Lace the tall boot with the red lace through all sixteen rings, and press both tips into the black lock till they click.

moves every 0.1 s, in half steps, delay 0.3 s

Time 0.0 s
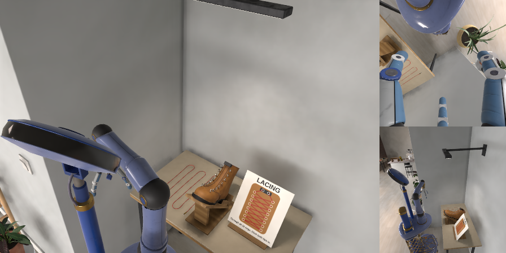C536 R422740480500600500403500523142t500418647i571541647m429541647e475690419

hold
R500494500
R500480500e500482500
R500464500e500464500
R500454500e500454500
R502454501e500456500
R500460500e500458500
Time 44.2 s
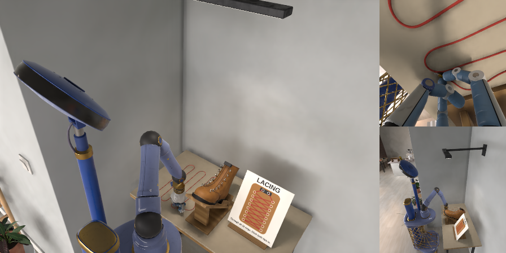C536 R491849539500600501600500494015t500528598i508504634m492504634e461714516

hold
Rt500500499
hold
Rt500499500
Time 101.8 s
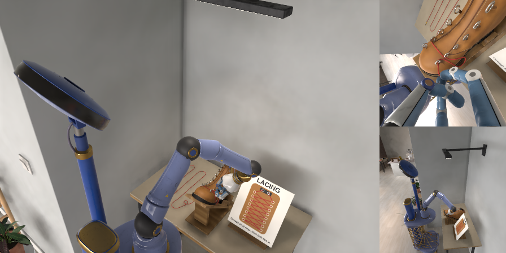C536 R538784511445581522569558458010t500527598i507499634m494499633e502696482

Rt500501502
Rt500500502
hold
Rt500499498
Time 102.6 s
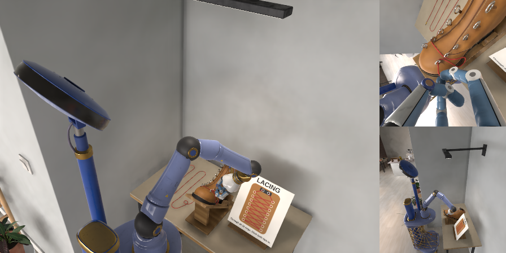C536 R538784511445581522569558458010t500527598i507499634m494499633e502696482

R502490501501490492500t500500501
R503480499504478486500t500501501
R501470498506464476500t500501502
R499462497509452469500t500501502
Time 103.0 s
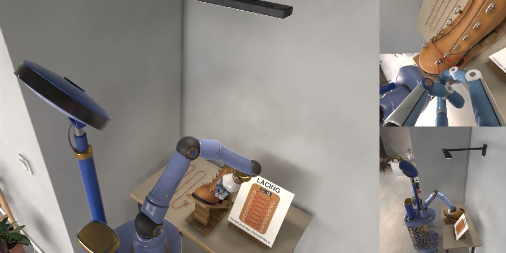C536 R538784511447582521572557460010t500527598i507499634m494499633e501695482

R499456497510446467500
R499454497508446467500t500499498
R498456499509446465500t500499498
R496458500509446465500
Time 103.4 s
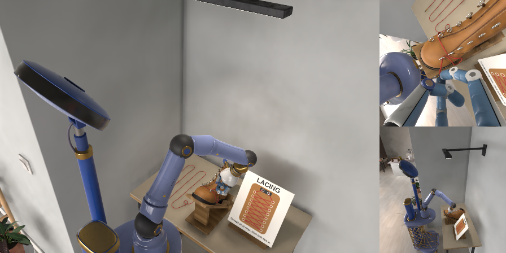C536 R538776510459591511590542489011t500528600i507499634m494499633e493689478

R493458501509446469500t500500499
R490460502509444475500
R488460503508440482500t500500501
R485462504505438489500
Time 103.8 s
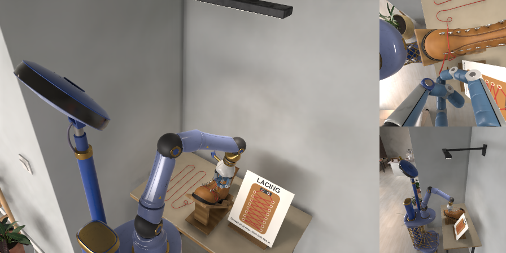C536 R538768510480598506594517529010t500527598i507499634m494499633e483683469

R483464508503438493500t500501502
R481466509505438494500t500501502
R477464507505436494500
R476464509505436494500t500499498
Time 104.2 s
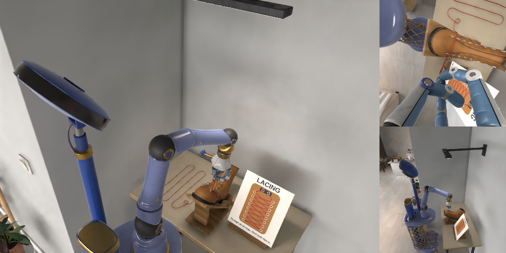C536 R535759511489599503569505572011t500527600i507499634m494499633e477680463

R478464510502436495500t500499499
R478466510502438495500t500499499
R476466509502438495500t500500499
R476466509500436496500t500500499
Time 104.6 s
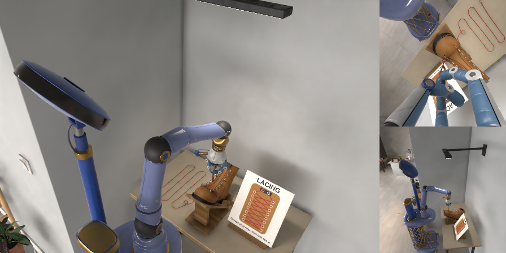C536 R530751513493600502528500596011t500527599i507499634m494499633e474679459

R479464508500436496500
R479464508500436496500t500500501
R478464505500436496500
R474460504501440494500t500501502
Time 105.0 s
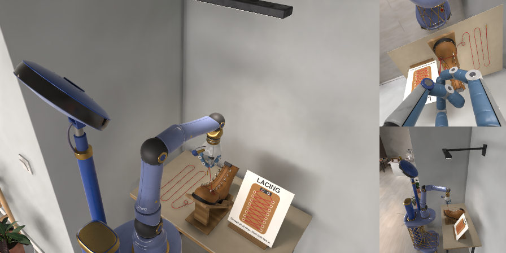C536 R526744514496600501487499599011t500527598i507499634m494499633e471678456

R465440500508452488500
R452418494515466485500t500500499
R447406487520476485500
R447404485520478485500
